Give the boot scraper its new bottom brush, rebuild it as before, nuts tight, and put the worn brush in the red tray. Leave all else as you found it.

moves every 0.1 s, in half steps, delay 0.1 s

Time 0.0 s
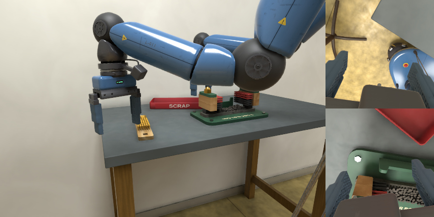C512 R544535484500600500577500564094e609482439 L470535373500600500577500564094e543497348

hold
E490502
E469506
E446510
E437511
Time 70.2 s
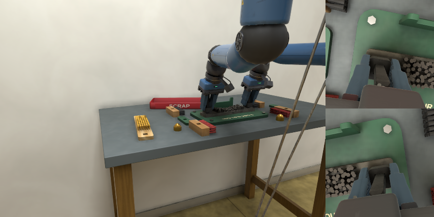C512 R596545479489594532595500531031e651485397 L545545462490594532595500532031e552485363

R501426498 L501422498
R500416500 L501412498
R500416500 L501416498
R506424502 L501436496
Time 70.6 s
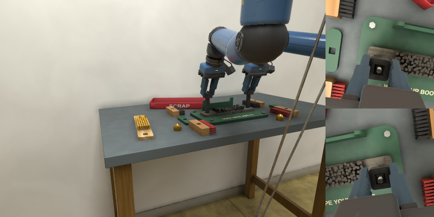C512 R596528479489594533595500532031e651485397 L545527462490594533595500532031e552485364

R515438505 L504460489
R540462514 L511482468
R563486519 L519498445
R575514521 L527514427
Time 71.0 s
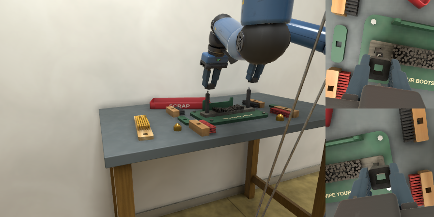C512 R604519482489594532595500532031e652485397 L548522455489594532595500532031e552485358

R575538521 L530526417
R562562517 L527544420
R546576514 L524560430
R530586510 L519576445
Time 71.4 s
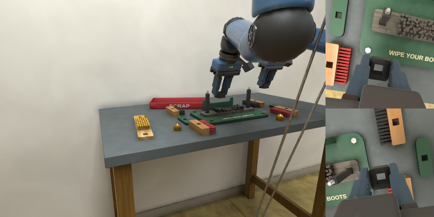C512 R618531486489594532595500532031e654485393 L554531438489594533595500532031e549483340

R519590506 L513584462
R509586503 L508586477
R506576502 L505580487
R502554501 L503556492
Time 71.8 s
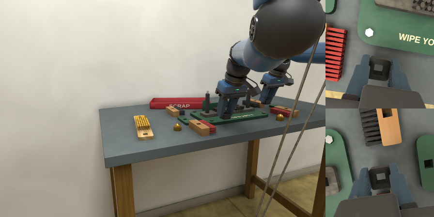C512 R621550487489594532595500532031e654485393 L556550432489594532595500532031e547482336

R501532498500500500516 L501532498500500500516
R501512498 L500514500
R500502500
hold
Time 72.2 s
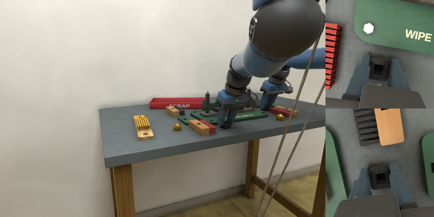C512 R621555487489594532595500532043e654485394 L556554432489594532595500532041e547482336

hold
hold
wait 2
R501484498 L500484500
R499464497498496499500 L500466500
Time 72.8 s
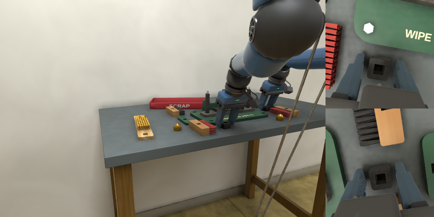C512 R621554487489594532595500532047e654485394 L556554432489594532595500532047e547482336

R496440499496484499500 L490442499496502499500
R496420499494474498500 L477422500491504497500
R493412496495468496500 L454422504488504498500
R487412494493464496500 L435430505488504498524
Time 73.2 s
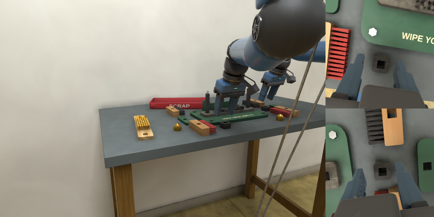C512 R621540487486595528590500544047e654485394 L552540432491595529595500530047e550482336

R483418494491464495500 L420444506488504498500
R477422492493464496521 L411456508486504497500
R468430489493464496500 L404466510486504497500
R460438486494464494500 L402474509488504498500
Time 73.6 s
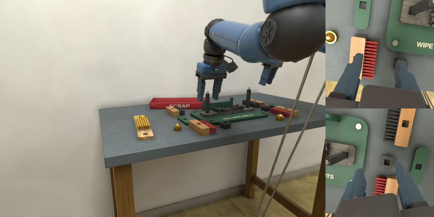C512 R616522485483597519574500567047e651485401 L534528433495598520596500527065e555484347

R451450483494464494500 L400480508490504499500
R440464478494464494500 L400484508490504499500
R426480475494464494500 L398488508488504498500
R417496472496464494500 L397490510488504498500
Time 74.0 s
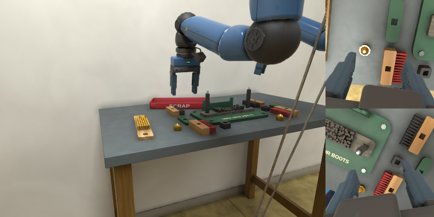C512 R605512480484598510553500585068e646483409 L513524435497599512597500524071e550485362

R415508471496464492500 L397494510490502499500
R420516473496464492500 L399496510492502499500
R430526476498464493500 L402496509492504499500
R438534479498464493500 L411498508492504499500
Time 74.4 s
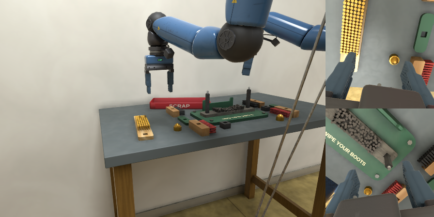C512 R586514474488599503527500596068e639482413 L490523437500600505598499521071e538482375

R447542482498464493500 L435506505492502499500
R455548485500464494500 L461510502
R465558486500464494500 L485506501
R472566488500464494500 L498502499499500502500
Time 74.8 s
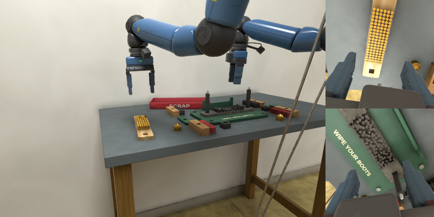C512 R575525471494600500499500600068e633480414 L478524438501600500598499520071e531480381

R482576492500464494500
R489580496502466494500
R494580498501474496500
R498574499501484496500
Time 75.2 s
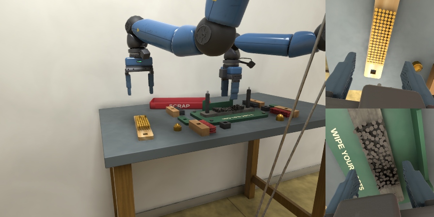C512 R571542469499600499473500596068e630479416 L478524438500600500598500520071e531480381

R500560500
R500542500502498501500
R503522499
hold
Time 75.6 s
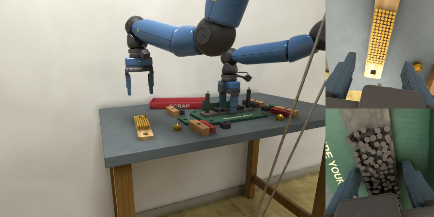C512 R571554469501600500468500595068e629478417 L478525438500600500598500520071e532480381

hold
R500498500500500500473
hold
hold
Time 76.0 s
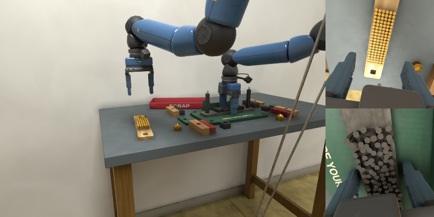C512 R571554469500600500468500595061e629478416 L478525438500600500598500520071e532480381

hold
L500498500
hold
hold
hold
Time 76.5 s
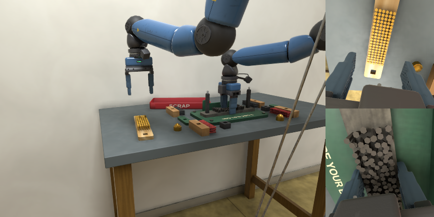C512 R571554469500600500468500595051e629478416 L478524438500600500598500520071e531480381

R500482500 L500512500
R500460500 L500526500
R500434500 L501548498
R500414500 L501566498
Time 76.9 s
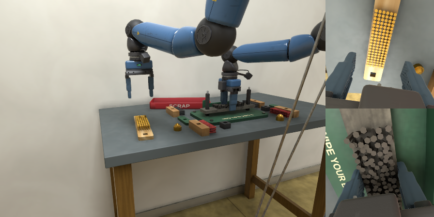C512 R571548469500600500468500595051e629479416 L477529438500600500598500520071e532480380

R500404500 L501580498
R500408500 L500584500
R502428501498504499500 L500580500
R508452507498506499500 L500574500
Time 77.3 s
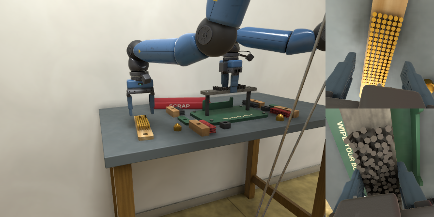C512 R571527469500600500469500595051e630479416 L478549438500600500598500520071e532480380

R527478520500510500500 L502554501
R550494534500516500500 L502530501500500500470
R571500547500522500500 L500512500
R584498558500526500500
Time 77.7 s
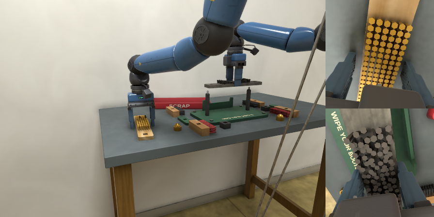C512 R579524475500600499478501598051e632479417 L478557438501600500598499520071e531480381

R589498560500526500500
R589500560501526498500
R588500559501526498500
R587498561501526498500
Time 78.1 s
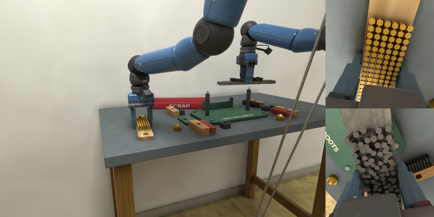C512 R601524490500600499501501600051e639479421 L478557438500600500598500520052e531479381

R587498561503526499500
R588498559502526501500
R588498559500528500500
R589498562501528498500
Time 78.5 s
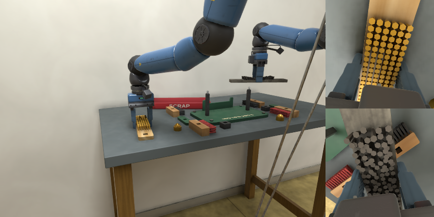C512 R618524502499600500519501598051e642478426 L478557438500600500598500520051e531479381

R587500561501526498500
R586502559500526500500
R584512558501530498500
R577522552501530498500
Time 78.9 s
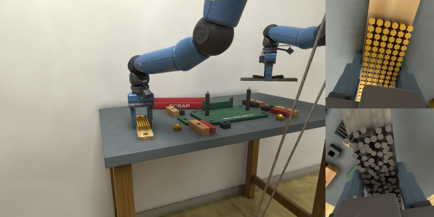C512 R640526517500600499542501591051e649473438 L478557438500600500598500520051e531479381

R550528534502522501500
R524528517502514501500
R507518504501508498500
hold
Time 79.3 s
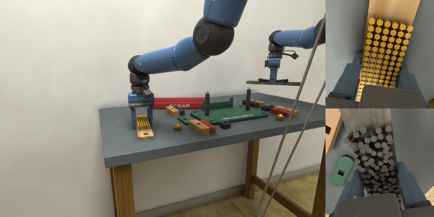C512 R647532522500600499553501585051e651471442 L478557438500600500598500520051e531479381

hold
hold
L500490500
L500476500
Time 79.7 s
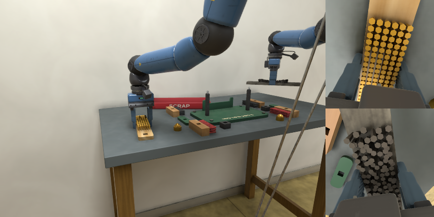C512 R647532522500600500553500585051e651471442 L478556438500600500598500520051e531480381

L501456498
L501444498
L500452500
L503468499500500500500
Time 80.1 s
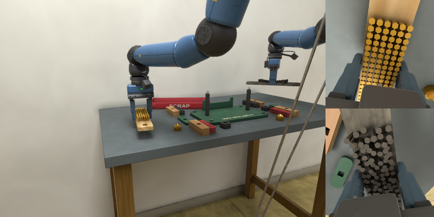C512 R647532522500600500553500585051e651471442 L478546438500600500598500520051e532480380

L500484500
L500496500
hold
hold
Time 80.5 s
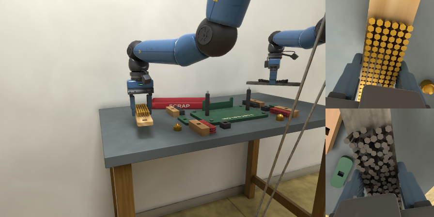C512 R647532522500600499553500585051e651471442 L478545438500600500598500520051e532480380

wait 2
B501502504
B505511515
B511523530
B517534545
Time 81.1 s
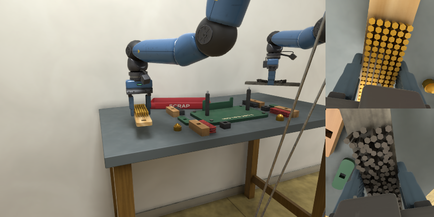C512 R640532523499600500550501586051e642471444 L473544434499600500597501523051e526480377

B521543557
B524549565
B525552568
B524551568
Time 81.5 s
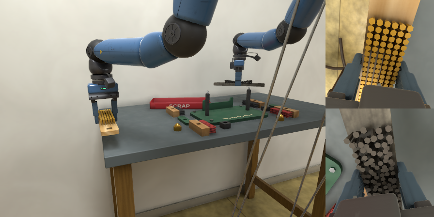C512 R594532528500600499536501593051e613471450 L443545415500600500593500537051e508480367

B522547564
B519541556
B515532544
B510522530
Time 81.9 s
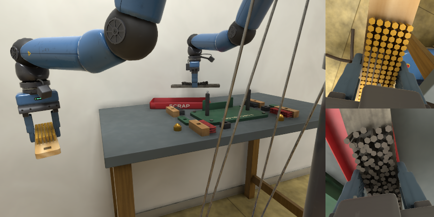C512 R532531522501600500516500599051e565471450 L409545379501600500583499556051e481480345

B505510515
R510500504500500503500
hold
hold
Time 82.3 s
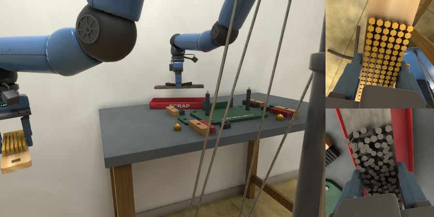C512 R521531519501600500512500599051e560471449 L404545372501600500580499560051e479480342

hold
hold
hold
hold
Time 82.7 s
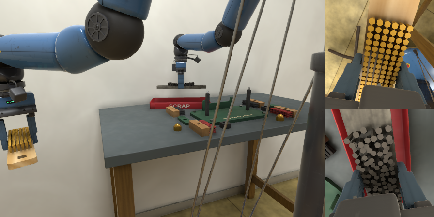C512 R523532520500600500512500599051e560471449 L405544373500600500580500559051e479480343

hold
hold
R504514501
R500532503
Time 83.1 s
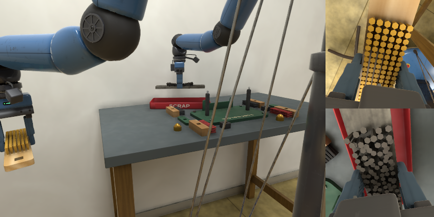C512 R522532520500600500512500599051e560471449 L404545372500600500580500560051e478480342

R497556503
R497574503
R500580500
R501574499
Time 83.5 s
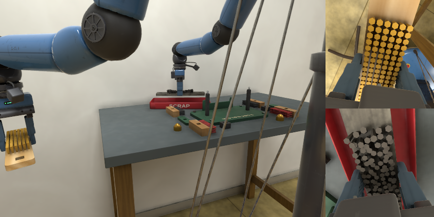C512 R522546520500600500512500599051e558469452 L404545372500600500580500560051e478480342

R501554499
R500530500501500501510
R500512500
hold
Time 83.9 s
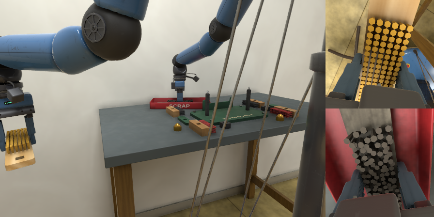C512 R522556520500600500512500599051e557466455 L405545372500600500580500560051e479480343

hold
hold
hold
R500498500
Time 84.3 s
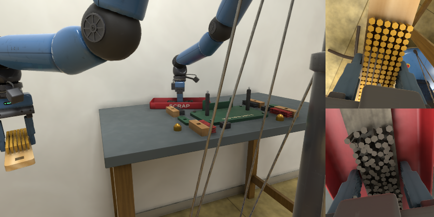C512 R522557520500600500512500599061e557466455 L404545372500600500580500560051e478480342

R501488499
R501474499
R500458500
R500448500
